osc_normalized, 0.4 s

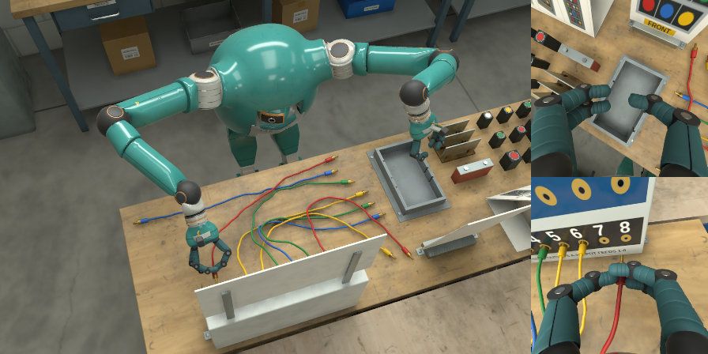R 639 -357 1008, 76 6 -64, 0 -100 -9, 0, tips 0 -11 130, 12 -5 128, -12 14 132. L 510 345 1093, 35 31 -89, 42 -89 -15, 22, tips 0 20 130, 12 -19 131, -12 -19 131. Base. Camera 1146 -378 2390, -47 16 -87, 31 95 0

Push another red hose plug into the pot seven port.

[0.141, 0.160, -0.108, 0.040, -0.041, 0.215, 1.00, 0.000, 0.000, 0.000, 0.000, 0.000, 0.000, 0.000, 0.000, 0.000, 0.000, 0.000, 0.000, 0.000, 0.000, 0.000, 0.65, 0.000, 0.000, 0.000, 0.000, 0.000, 0.000, 0.000, 0.000, 0.000, 0.000, 0.000, 0.000]
